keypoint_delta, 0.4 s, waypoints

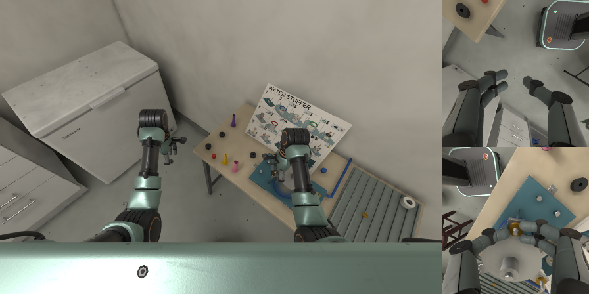R 237 715 322, -3 100 -8, 1 8 100, 14, tips 0 -17 130, 12 14 130, -12 13 131. L -210 662 374, 0 100 0, -1 0 -100, 24, tips 0 21 145, 12 -20 146, -12 -20 147. Base. Head 0 57. Camera 1654, 0 84 54, 100 0 0

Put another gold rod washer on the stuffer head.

R500505500500502514500499487t500505497i500495498m500498499 L500500500500500496500500505t500499500i500500500m500500500 B500500500
